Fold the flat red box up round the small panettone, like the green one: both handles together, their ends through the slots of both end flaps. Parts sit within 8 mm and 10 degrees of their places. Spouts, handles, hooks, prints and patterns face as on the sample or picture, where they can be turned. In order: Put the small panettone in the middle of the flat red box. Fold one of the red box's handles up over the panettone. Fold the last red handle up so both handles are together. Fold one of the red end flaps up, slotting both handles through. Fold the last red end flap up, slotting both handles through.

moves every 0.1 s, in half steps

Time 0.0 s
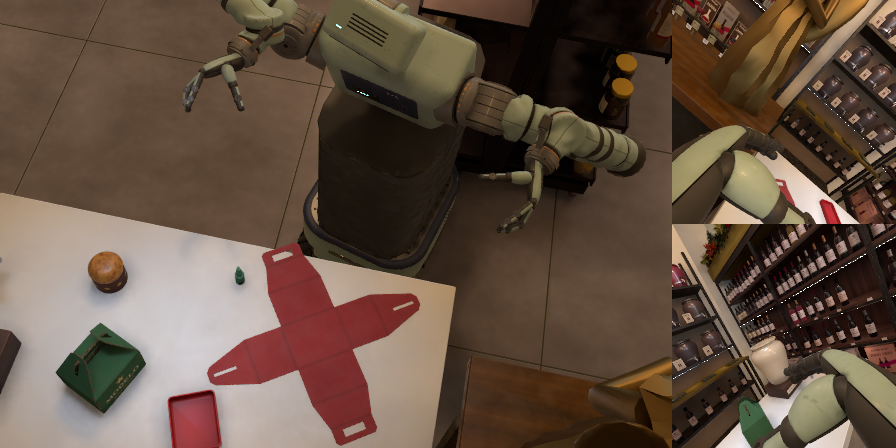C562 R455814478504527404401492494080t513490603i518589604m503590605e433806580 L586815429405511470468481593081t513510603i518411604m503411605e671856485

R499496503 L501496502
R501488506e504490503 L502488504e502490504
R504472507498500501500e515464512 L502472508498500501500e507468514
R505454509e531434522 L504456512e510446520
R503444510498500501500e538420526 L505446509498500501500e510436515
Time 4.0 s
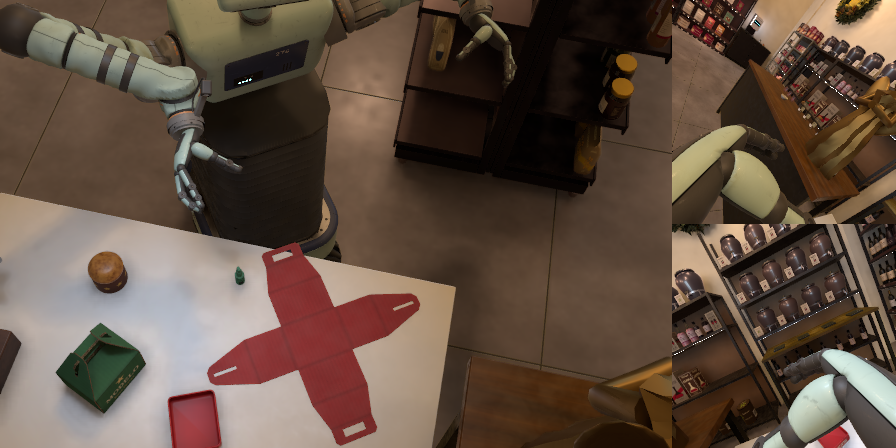C562 R463797423577527442442492419080t513490603i518589604m503590605e375773486 L584798493463511408408481535081t513510603i518411604m503411605e592832600

hold
hold
hold
R479514477529506486500 Lt500497501i500503501m500503500
R469528457559510470500 Lt500492501i500509501m500509500
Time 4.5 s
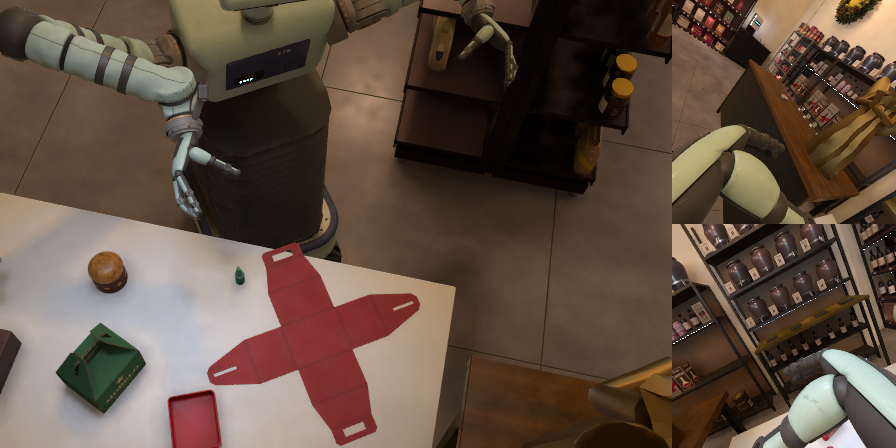C562 R461799420577530444440508421080t513490603i518589604m503590605e373775485 L584798493463511408408481535081t513509604i518413605m503412605e592832600

R474536457572508457500 Lt500488501i500511501m500512500
R483538466574506447500 Lt500488500i500512500m500512500
R494532479572504439500 Lt500489500i500510500m500512500
R503524492571502433500 Li500505500m500507500
R507516501569504429500 L496496502498502501500t500492500i500505500
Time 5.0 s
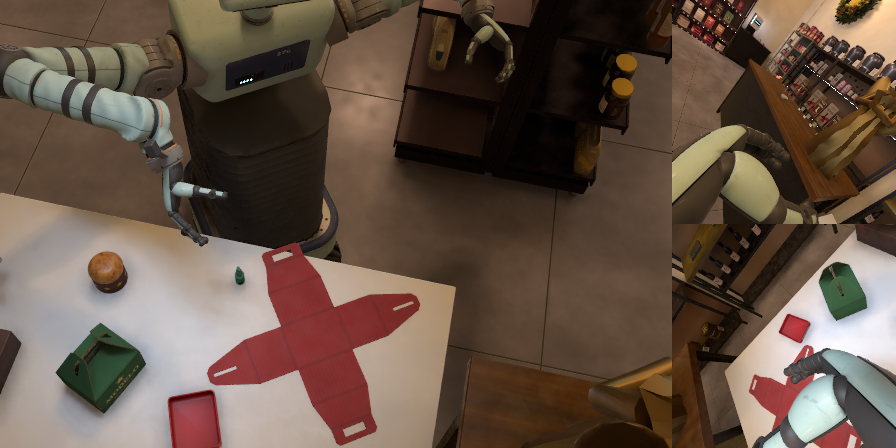C562 R460808413590516459465583457080t513490603i518589604m503590605e365789476 L584798493462511408408481535052t513493605i518428606m504428605e592832600

R512508505567506428500 L494498501496506502500t500498500i500501500m500502500
R512502505565508429500 L483500497492514502500t500497500i500504500m500504500
R510498506566510431500 L474502493486522503500t500490499i500506499m500505499
R508496507568512430500 L472508485480526505500t500499500i500502500m500502500
R505494506569512432500 L471512479479528506500t500494500i500504500m500503500
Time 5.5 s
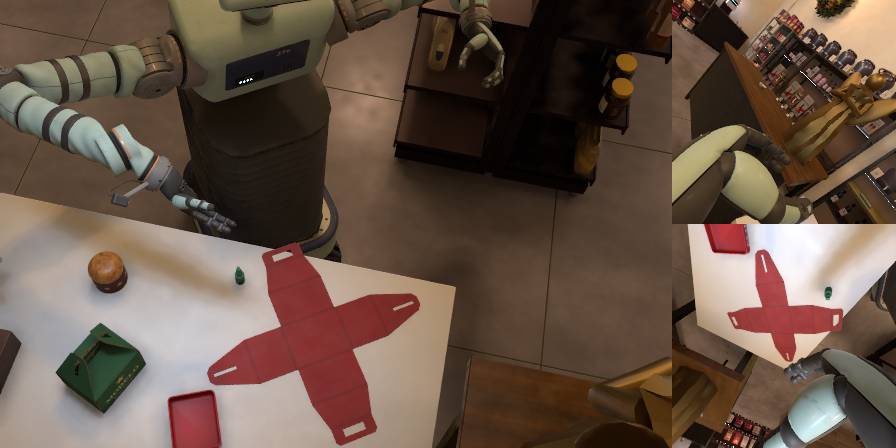C562 R463808414585484449529594519080t513490603i518589604m503590605e360800473 L578799490446498416417483553041t513486604i518433605m504433605e592838600

R500496504572512434500 L469520473479530508500t500503500i500499500m500500501
R495496503573512436500 L466528468482528509500
R492498502574512438500 L461536459486526507500m500499500
R487500502577512439500 L457540455491522505500t500502500
R484504499578510442500 L453540452498520501500
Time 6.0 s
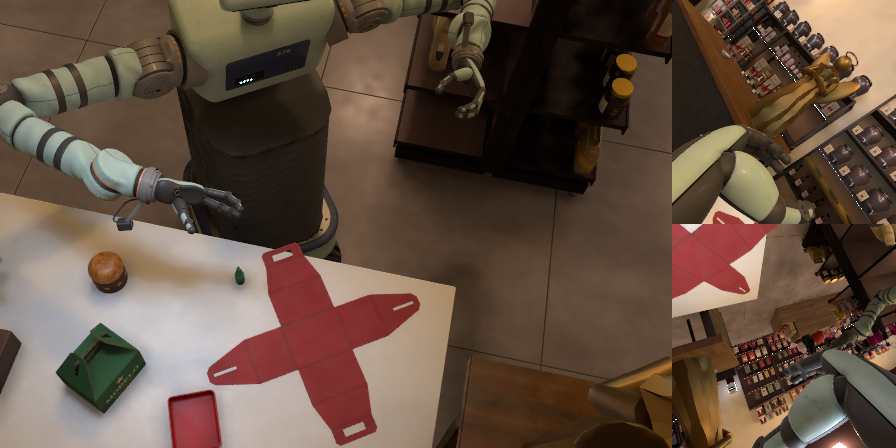C562 R460808412566485426574529560080t513490603i518589604m503590605e356812473 L567808479428484432433487573043t513488604i518433605m504433605e594845592

R479508499579508444500 L451538453502518499500
R477514498580508446500 L450536454505514497500
R475518499581508448500 L446534456508512494500
R470522499582508449500 L445532458510512493500
R466528499584508449500 L443532459511512490500
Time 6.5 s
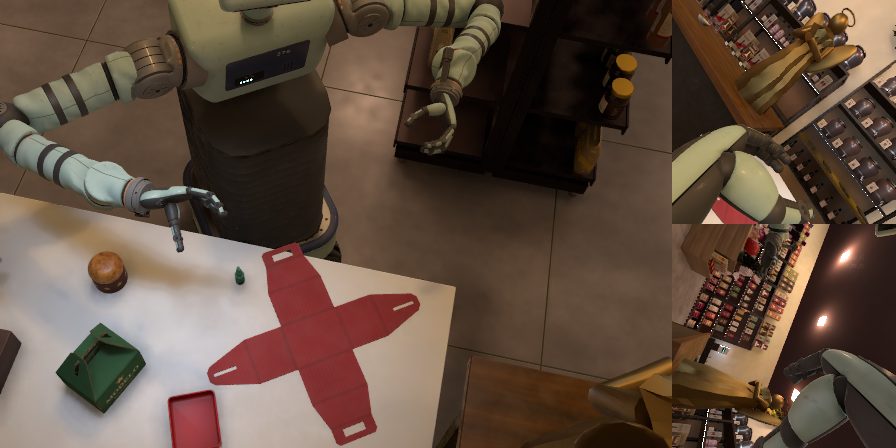C562 R453815411559517421572445542080t513490603i518589604m503590605e352830475 L552819466419490442444485581044t513489604i518433605m504433605e600846577

R460534500584508449500 L442530460510510488500
R456536502583508451500 L441530463512510487500
R450542503583510451500 L440530465511508486500
R445546506581514452500 L440528465510508484500
R437550507582516454500 L438528466511508481500
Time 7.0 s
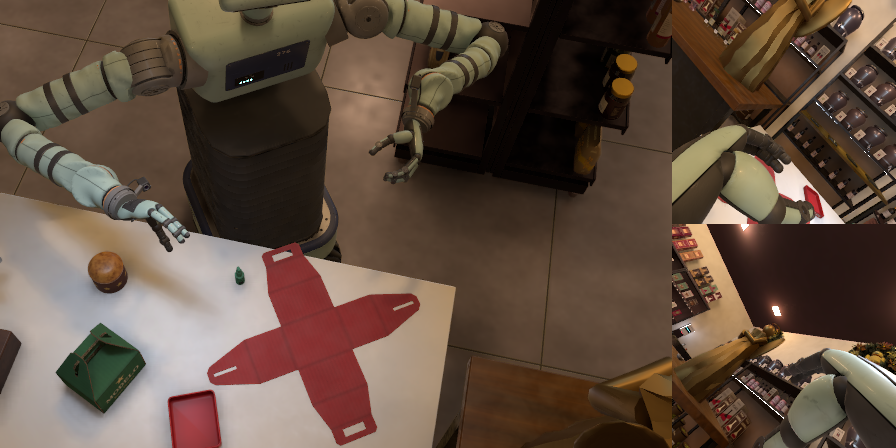C562 R440828412567545441536411473080t513490603i518589604m503590605e348844487 L535829456414506450450484585044t513489604i518433605m504433605e601849556

R431552510578516456500 L439530468511506481500
R430550513570518460500 L437530469510504479500
R429548516563522466500 L435530470509504478500
R431544519555522472500 L436530472507502474500
R432538521549522477500 L438530471504500473500
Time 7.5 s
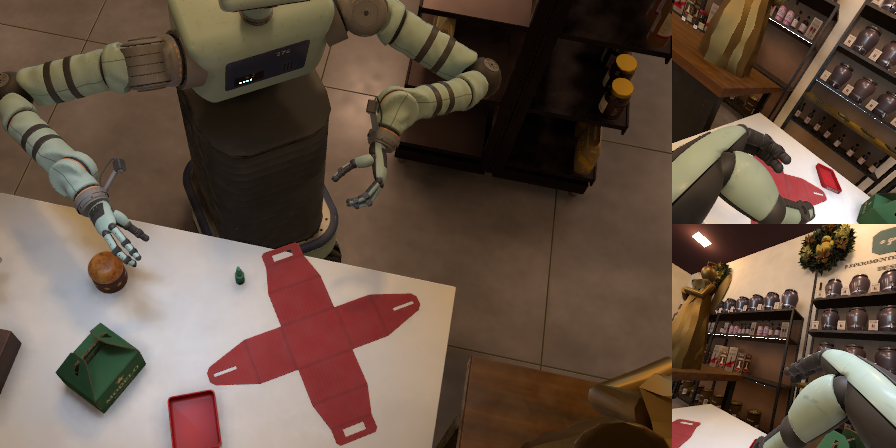C562 R421843416574553459499439420080t513490603i518589604m503590605e344846507 L517839447416528454450488586044t513489604i518433605m504433605e596853532

R435532522545522482500 L439532473503500471500
R438528523539520485500 L438536475502500472500
R440526524534520487500e497470551 L440538474498500470500
R442522523531520491500e498474548 L444542474495500469500
R441518525528520493500e500466545 L448548477492502471500
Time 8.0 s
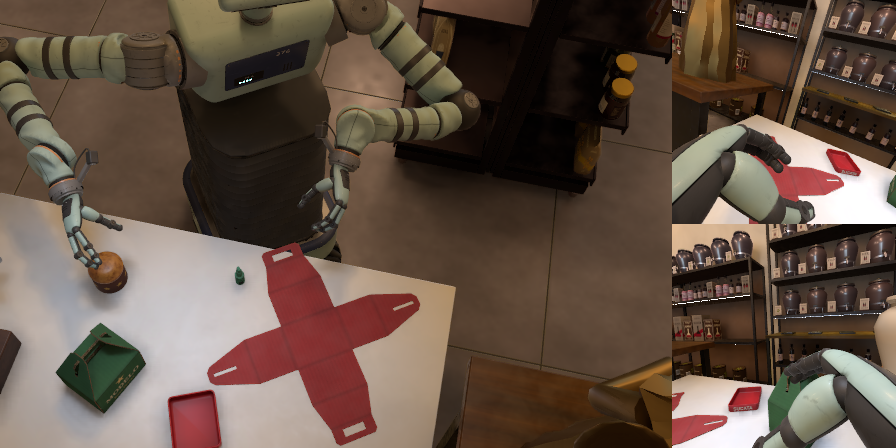C562 R403851421574557463475472407080t513490603i518589604m503590605e342837523 L501851438427550454449504586044t513489604i518433605m504433605e583856513

R442514527526520494500e504476543 L452552480490504471500
R443510529527522495500e506498544 L460558482488508472500
R441510530526522498500e509510540 L466562486487512475500
R444510531524520499500e510514538 L475568490488514477500
R448512531522518500500e511522530 L482568496490516480500
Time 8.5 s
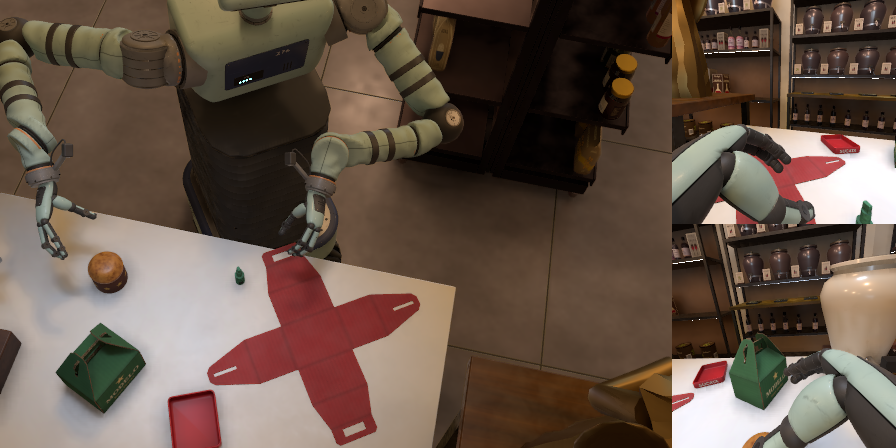C562 R387855429568563463456496410080t513490603i518589604m503590605e344836536 L491870434436562455461525589044t513489604i518433605m504433605e575863508

R469528518514512502500e510538515 L491564500494514488500
R493542504507506501500e506540499 L496558502496510493500
R509552495 L499554503
R513550495 L501546502
R511530499 L502526504
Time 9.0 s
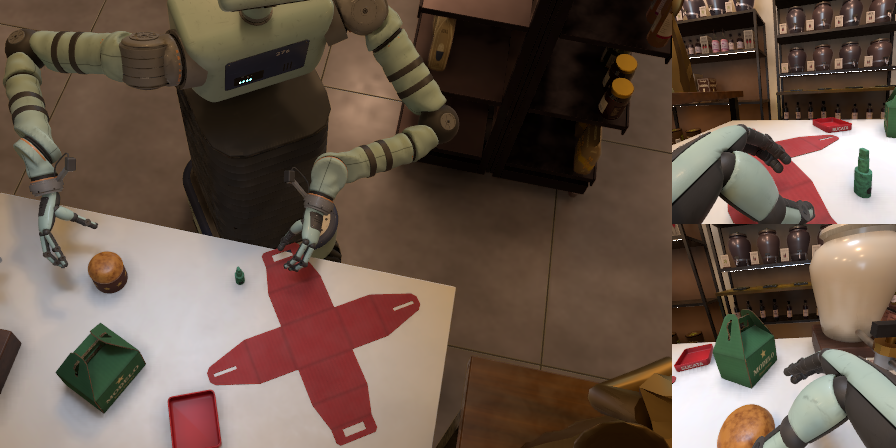C562 R386867429567565464452500412080t513490603i518589604m503590605e346846537 L490884434437564457468529590044t513489604i518433605m504433605e574869512

L502504504
hold
hold
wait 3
R500494504 L502494504
hold
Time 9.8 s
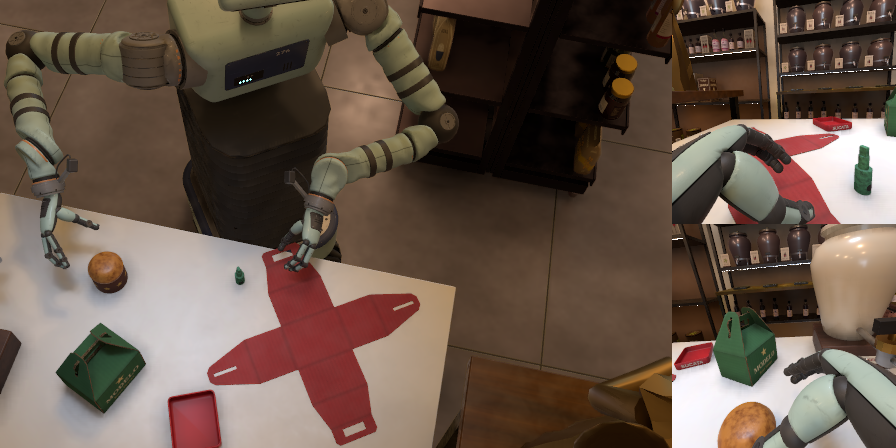C562 R386868429567565464452500412080t513490603i518589604m503590605e347847537 L490885434436564457468529590044t513489604i518433605m504433605e574870513

hold
R501496502 L501496502
hold
R508510498500498500500 L502502504500494500500e496504497
R525538487500490500500 L504514504501480497500
R537556479499486498500 L505524506503472496500
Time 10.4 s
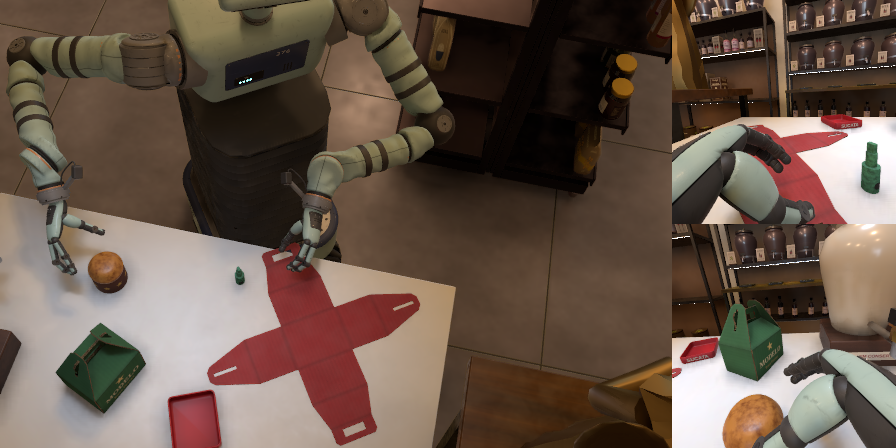C562 R389872428568565466455500411080t513490603i518589604m503590605e347850534 L491887434440565453462528588044t513489604i518433605m504433605e572872513

R535556480497488499500 L505526506503472496500
R530546485498492501500 L505522506501478497500
R527532491500496500500 L503518505500486500500
R520518495500498500500 L502512504500494500500
R508506498 L502504504
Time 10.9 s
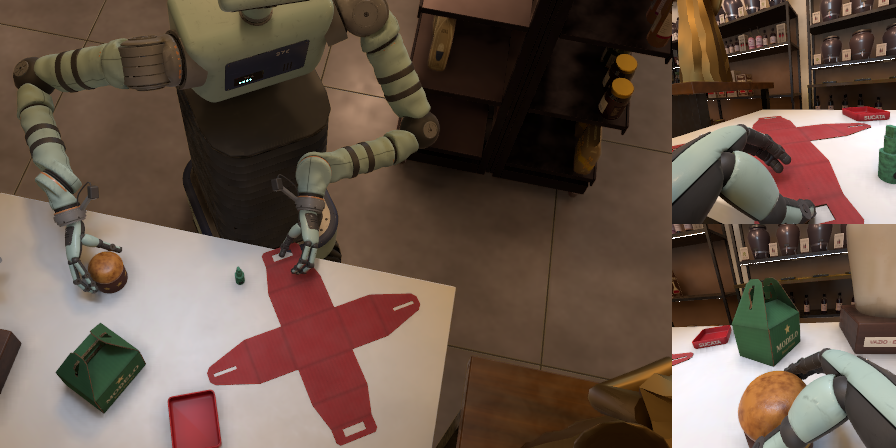C562 R397885424571565471462500408080t513490603i518589604m503590605e349859528 L492893435450567445448528581043t515488604i518433605m504433605e565881516

Lt498501500
hold
Lt496502500
Rt500505501i500495501m500495500
Lt495503500
Ri500495501m500495500
Rt500506500i500495500m500495500 Lt494503500
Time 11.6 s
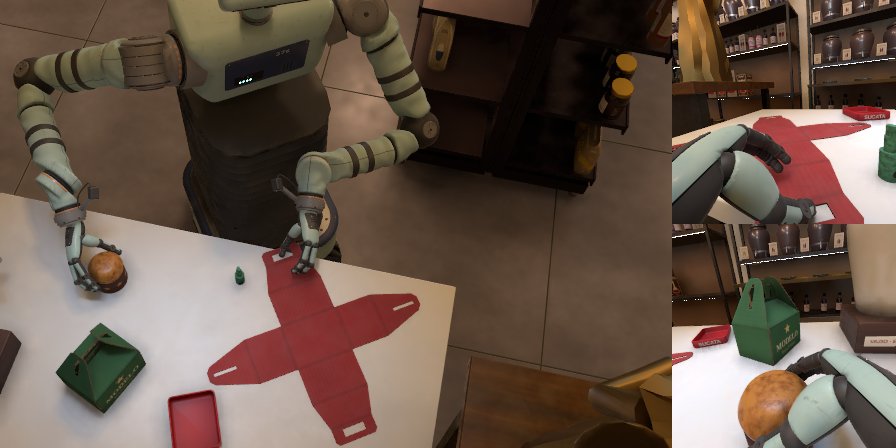C562 R396885424570565471462500408077t513495604i518584605m503585605e349859528 L492893435450567445448528581043t515488604i518433605m504433605e565881517

Rt500506500i500495500m500495500
Ri500496500m500495500 Lt494504500
Rt500501500i500501500m500495500 Lt493504500
Ri500501500m500495500
Rt500504500i500498500m500499500
Rt500509501i500495500 Lt493504500
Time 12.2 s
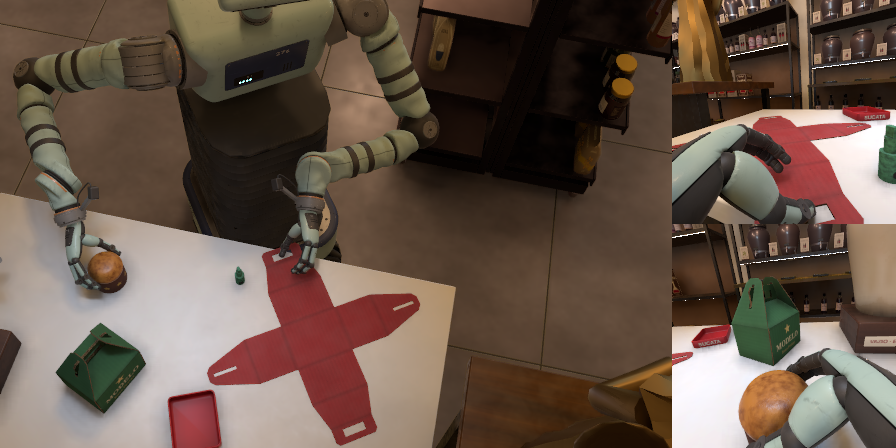C562 R396885424570565471462500408069t513498604i518580605m503578605e349859528 L492893435450567445448528581043t514488605i518433605m504433605e565881516

Rt500514501i500493501m500499500 Lt492505500
Rt501514501i500493501m500496500
Ri500492501m500495500 Lt492505499
hold
Rm500495500 Lt491506499
L501502502
hold
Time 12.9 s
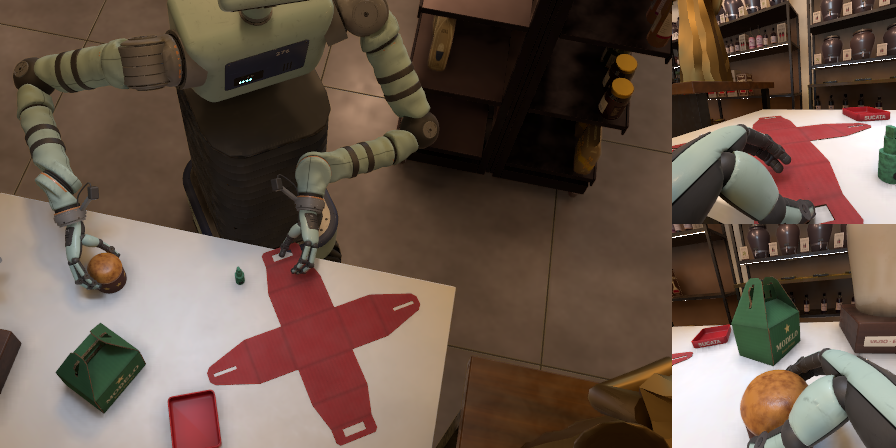C562 R396885424570565471462500408063t513502605i518578606m503578605e349859528 L492893434450567445448528581043t514488604i518433605m504433605e565881516

R505486502 L502502508500498500500t491506499e503498501
R511462499500498500500 L506502521500494500500
R525450492501494502500 L511502539497488499500t491506499
R554460482501488502500 L516504559496480500500t491507499
R578476472500484500500 L521506568496476502500
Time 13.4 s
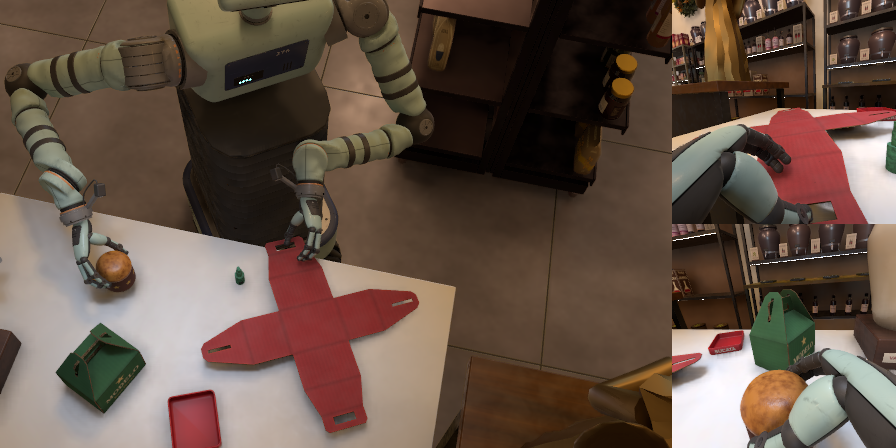C562 R405877420572565476468501405063t513502605i518578606m503578605e346856521 L495893444456565438438528573046t508491604i518433605m504433605e563886523

R589484468500482500500 L520504566495476503500e482542561
R593486466498482501500 L516500554496480502500t501501500e484530548
R595488466497482499500 L509500536498486501500t503499501e487518531
R595488466499482498500 L505500518t505498501e492508515
R595488466500480500500 L502498508t504497501e497504504
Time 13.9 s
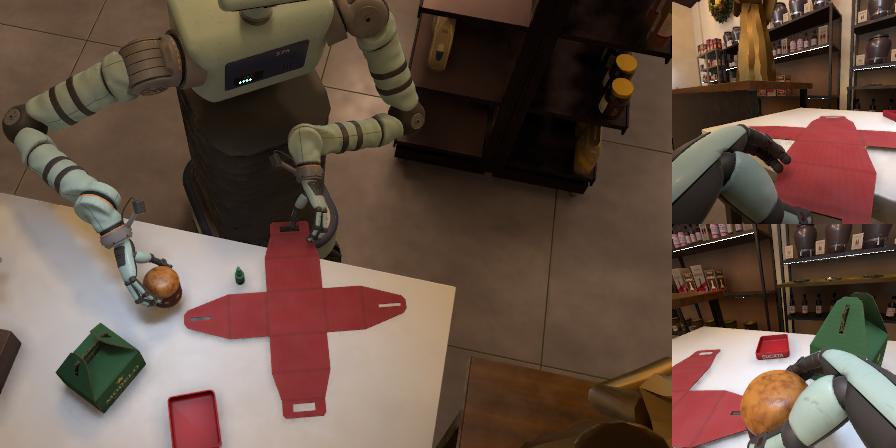C562 R431874411575565488484500401063t513502605i518578606m503578605e350858495 L498894453464563432429529564047t509492604i518433605m504433605e559894535

R595492466500480500500 Lt504498500e500502500
R595496466500480500500e546516409 Lt503498500
R593498466500482500500
R595500466500482500500 Lt501499500
R595500466499480498500
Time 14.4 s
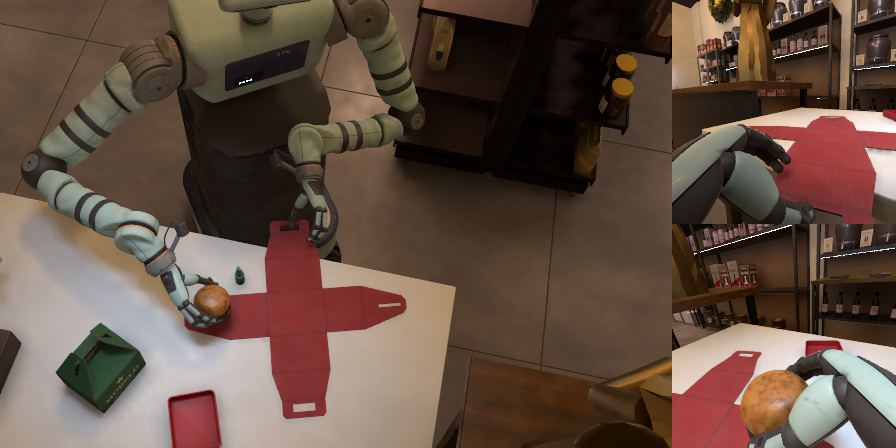C562 R454875402576565501501501400063t513502605i518578606m503578605e363861470 L498894454464563432429529564045t513490604i518433605m504433605e559894535

R595500466499480498500
R597500466498482501500
R597500466498482501500
R597502466500480500500
R597504466500480500500
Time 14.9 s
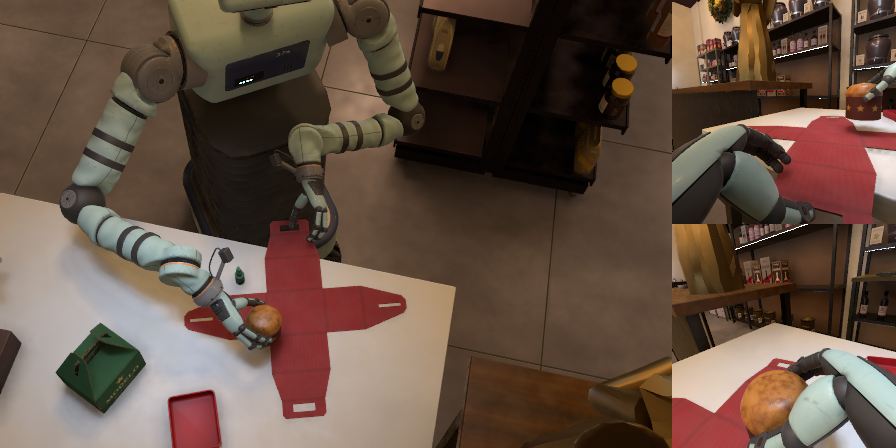C562 R483876392574565517521501402063t513502605i518578606m503578605e385864452 L498894454464563432429529564044t513489604i518433605m504433605e559894535

R597504466499482498500
R596508467499482498500
R596512467497482499500
R596514467498482501500
R579512474500486500500
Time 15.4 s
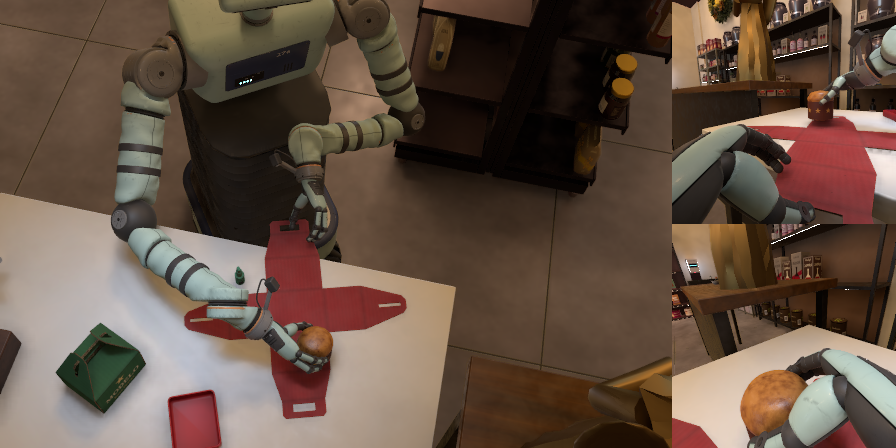C562 R509880382570565529538501407063t513502605i518578606m503578605e413863442 L498894453464563432429529564044t513489604i518433605m504433605e559894535

R542504490
R512498501497498499500
hold
R497496504500500500500
R500498504
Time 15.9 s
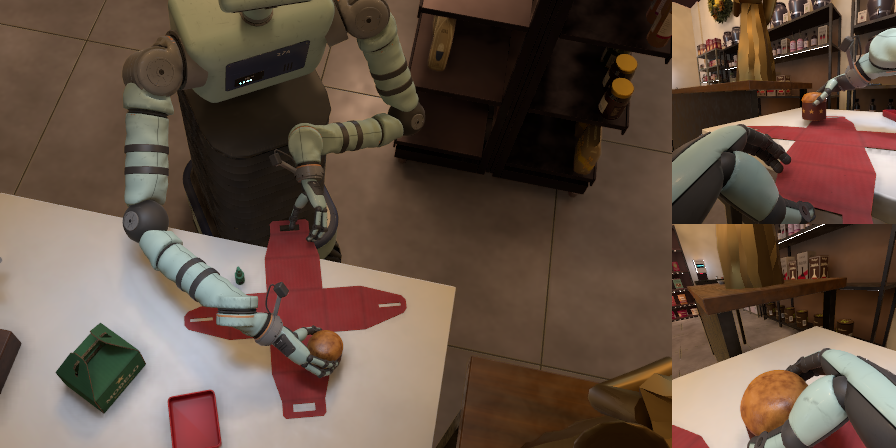C562 R511881381570565530540500408063t513502605i518578606m503578605e419862441 L498894454464563432429529564044t513489604i518433605m504433605e559894535

hold
R490498503500504500500
R463498503500514500500
R447502502500518500500
R448504504500518500500
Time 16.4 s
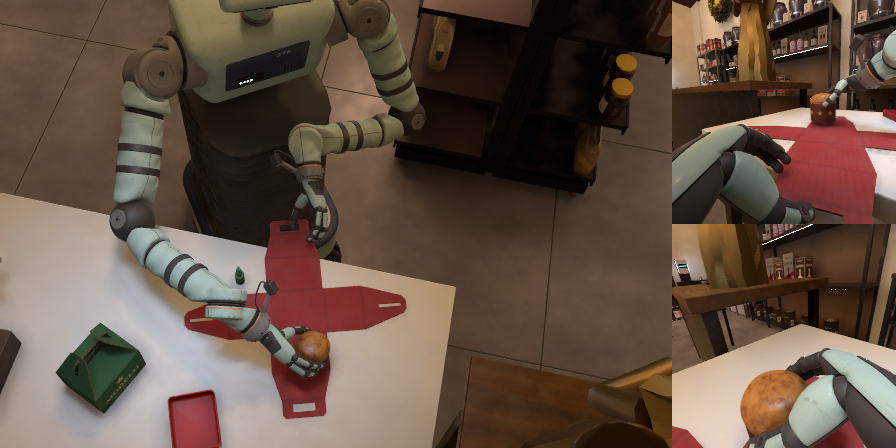C562 R504882381572565523530500405063t513502605i518578606m503578605e412864443 L498894454464563432429529564044t513489604i518433605m504433605e559894535

R462508504500514500500
R484514504
R504514504500498500500
R522506504500492500500
R532502506500488500500
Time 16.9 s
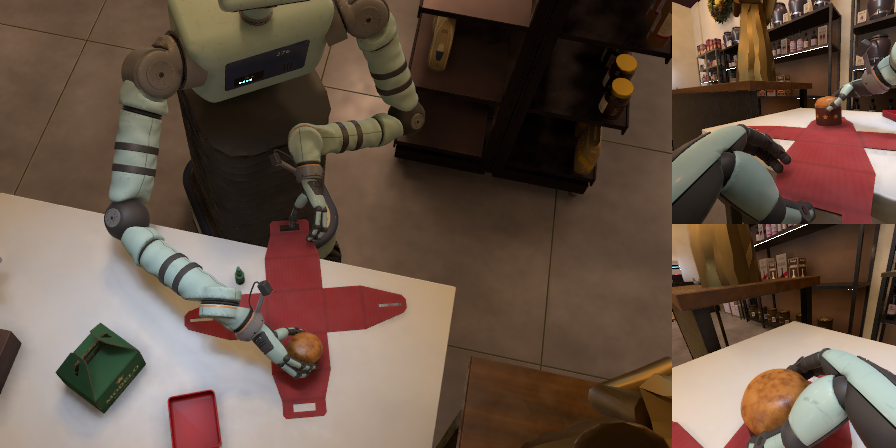C562 R501884381573565522528500404063t513502605i518577606m503578605e409866444 L498894454464563432429529564044t513489604i518433605m504433605e559894535

R540502509500486500500
R542500508498486501500
R540500509499486503500
R531500509501488502500
R520500508
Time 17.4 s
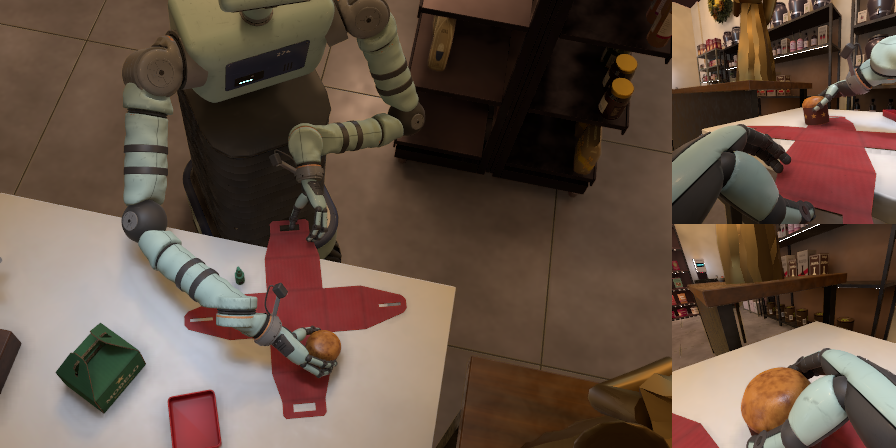C562 R511885383570565531540500408062t514503605i518577606m503578605e418864442 L498894454464563432429529564044t513489604i518433605m504433605e559894535

hold
hold
hold
R497500504 L502480513502504504500
R493500504 L505466524505508506500
